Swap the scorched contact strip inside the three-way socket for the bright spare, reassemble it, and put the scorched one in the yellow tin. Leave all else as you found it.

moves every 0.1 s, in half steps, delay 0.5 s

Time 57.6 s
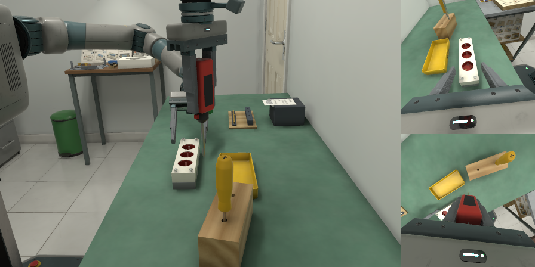C522 R499553415500600500431500428042e439476354 L487595471496560420400500504080e438529588

R517504465500548500500e502504500 L497490472546500496500
R517506465500548498500 L497490474546500496500
R519506465500546498500 L497488474546500496500
R519506465500546498500 L497486474546500496500
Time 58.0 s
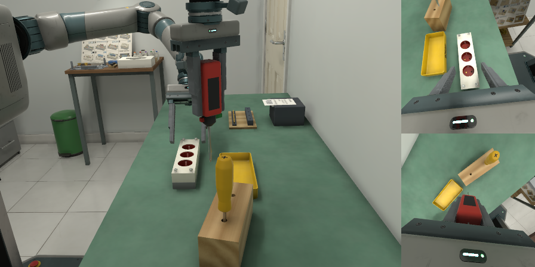C522 R503553408500600500412500453042e438475353 L486594465497581442400499505080e450504571

R519508465500546500500 L495486474544500496500e510446361
R517508465500546500500 L495486476540498496500
R515508469500544500500 L495488482532500497500
R513506473500540498500 L497490488524500499500
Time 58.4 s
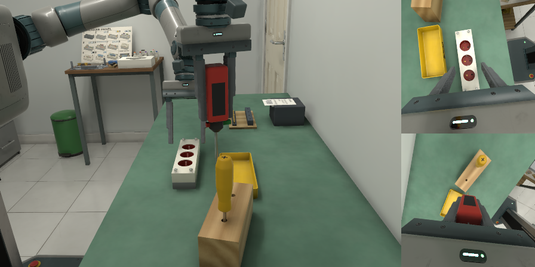C522 R506554402500600500403500477042e438475352 L486593461498593463400500505080e454492555

R511512482500530498500 L498494496514500499500
R507516488500518500500 L498498500508500500500
R502514494498510500500
L498498502
